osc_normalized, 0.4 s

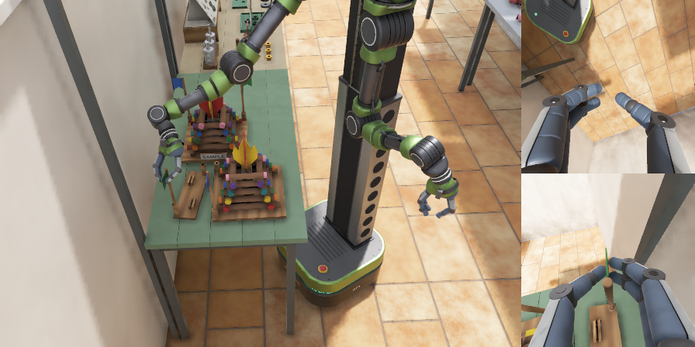R 748 -82 1059, 58 60 -55, 73 -68 4, 2, tips 0 -10 145, 12 9 146, -12 8 147. L 98 560 1084, 0 0 -100, -46 89 0, 20, tips 0 19 145, 12 -17 146, -12 -18 147. Base. Camera 1014 1087 2203, -35 -62 -71, -85 52 -4

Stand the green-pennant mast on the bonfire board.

[0.005, -0.001, 0.125, 0.000, 0.000, 0.000, 1.00, 0.000, 0.044, -0.021, 0.000, -0.030, -0.017, 0.000, -0.033, -0.020, 0.000, 0.000, 0.000, 0.000, 0.000, 0.000, 0.69, 0.000, 0.000, 0.000, 0.000, 0.000, 0.000, 0.000, 0.000, 0.000, 0.000, 0.000, 0.000]
